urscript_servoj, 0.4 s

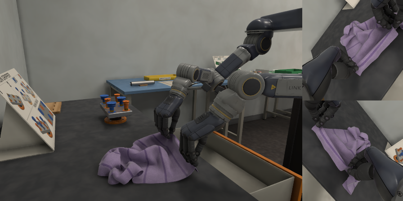R joints 4 58 -44 53 29 -64 13, 678 -31 917, 0 0 -100, 95 32 0, 0, tips 17 42 124, 21 57 125, 5 50 127, -12 47 122, -27 50 110. L joints 23 67 -67 51 58 -55 -1, 695 145 919, 0 0 -100, -92 40 0, 0, tips 12 -47 123, 23 -47 125, 3 -52 126, -12 -47 122, -27 -49 109. Torso joints 611. Base. Camera 1007 571 1213, -39 -89 -25, -92 40 0
servoj([0.0668, 1.0129, -0.7720, 0.9250, 0.5019, -1.1086, 0.2280]) # right
rq_move(255) # right
set_thumb([0.017, 0.042, 0.124]) # right
set_index([0.021, 0.057, 0.125]) # right
set_middle([0.005, 0.050, 0.127]) # right
set_ring([-0.012, 0.047, 0.122]) # right
set_little([-0.027, 0.050, 0.110]) # right
servoj([0.4021, 1.1676, -1.1613, 0.8929, 1.0176, -0.9650, -0.0251]) # left
rq_move(255) # left
set_thumb([0.012, -0.047, 0.123]) # left
set_index([0.023, -0.047, 0.125]) # left
set_middle([0.003, -0.052, 0.126]) # left
set_ring([-0.012, -0.047, 0.122]) # left
set_little([-0.027, -0.049, 0.109]) # left
set_torso([0.611])
set_base([0.000, 0.000, 0.0000])

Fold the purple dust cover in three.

servoj([0.0682, 1.0159, -0.7706, 0.9318, 0.5027, -1.1174, 0.2289]) # right
set_thumb([0.017, 0.064, 0.114]) # right
set_index([0.021, 0.048, 0.121]) # right
set_middle([0.005, 0.040, 0.122]) # right
set_little([-0.028, 0.049, 0.109]) # right
servoj([0.4087, 1.1702, -1.1592, 0.9037, 1.0175, -0.9741, -0.0230]) # left
set_thumb([0.017, -0.066, 0.115]) # left
set_index([0.020, -0.037, 0.120]) # left
set_middle([0.004, -0.044, 0.122]) # left
set_ring([-0.012, -0.048, 0.122]) # left
set_base([0.000, 0.000, -0.0001])
